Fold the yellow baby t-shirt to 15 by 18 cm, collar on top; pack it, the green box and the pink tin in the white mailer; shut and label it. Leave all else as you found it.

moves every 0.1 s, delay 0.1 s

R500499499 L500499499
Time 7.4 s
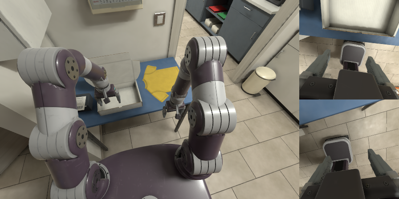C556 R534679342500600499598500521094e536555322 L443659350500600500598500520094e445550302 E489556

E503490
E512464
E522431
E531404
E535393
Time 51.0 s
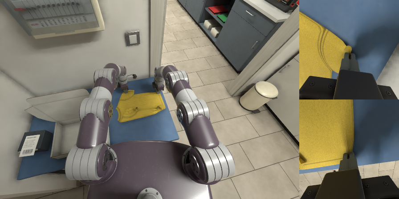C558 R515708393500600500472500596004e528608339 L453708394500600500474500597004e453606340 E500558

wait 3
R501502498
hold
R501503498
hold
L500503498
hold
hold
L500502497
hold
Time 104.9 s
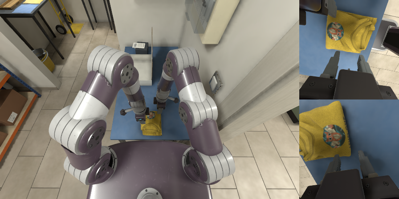C558 R515696350495600495499505600048e525573330 L490682327508600505501505400048e476558308 E500558

L500502523506499500500e500505509
L498502524507500501500
L496502525507499502500
L493504524505499504500e500507510
L490505523504499506500e500508510
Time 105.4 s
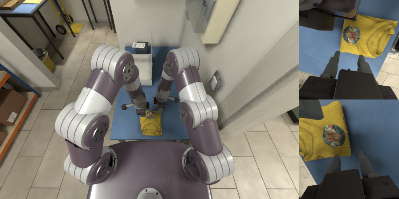C558 R515696350495600495499505600048e526573330 L489683341507598516502516401048e476560313 E500558

L487506522503499507500
L486507516500499507500
L487507511499498506500e501508513
L488508507497499505500e500510510
L492508503495499504500e499510508
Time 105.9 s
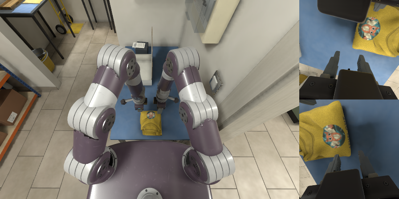C558 R515695350495600495499505600048e526572329 L483687350497598518503518402048e477564319 E500558

L495508499493499502500e499510508
L498508496492500500500e498509508
L502508496492501499500e498509509
L505508496493501497500e499509508
L507507496494501495500e498508507
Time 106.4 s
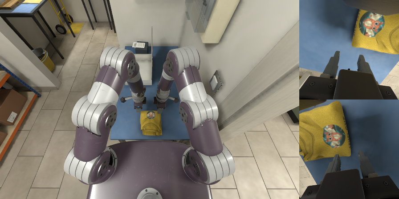C558 R515695350495600495499505600048e526572329 L481692350493600506503506400048e476569323 E500558

L508505497495501495500e498507506
L509504498496501495500e498506505
L509503498496501495500
L507502499497500495500
L505500500
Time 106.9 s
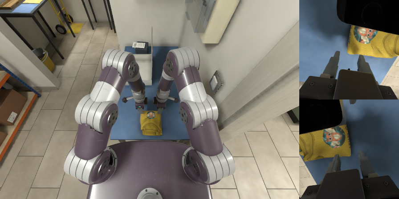C558 R515695350495600495499505600048e526572329 L486695349503600495501495400048e475573326 E500558

L503500499500500498500
hold
hold
hold
hold
hold
